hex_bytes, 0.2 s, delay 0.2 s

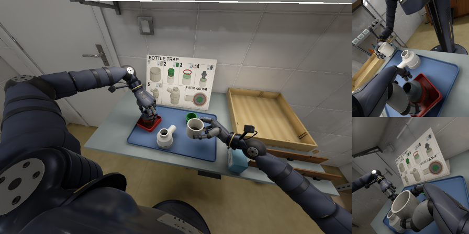R 86 413 309, -97 24 4, 4 0 100, 61, tips 15 8 125, 24 83 125, 6 84 125, -10 42 56, -22 42 50. L -153 457 436, 0 100 -2, -76 1 65, 71, tips 15 -4 124, 24 -90 126, 6 -90 125, -10 -40 66, -21 -40 59. Camera 535, 0 74 68, 100 0 0

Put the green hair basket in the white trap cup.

80080080080080080085780080080080080080080080080080080080080080080078B7716E68027FA781411800800800800800800800800800800800800800800800
